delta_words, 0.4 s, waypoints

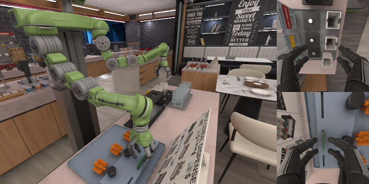R -2 478 400, 0 100 0, -85 0 53, 27, tips 19 -22 147, 18 21 147, -18 22 147, -18 -21 147. L 223 333 1168, 0 100 0, -85 0 53, 84, tips 18 50 147, 18 -50 147, -18 -50 147, -18 50 147. Base. Camera 559, -1 39 92, 100 3 0

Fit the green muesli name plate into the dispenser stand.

R left 1 down 28 near 1 close 19t500510499i500491500m500492500r500509500 L right 0t500500500i500500500m500500500r500500500 B500500500
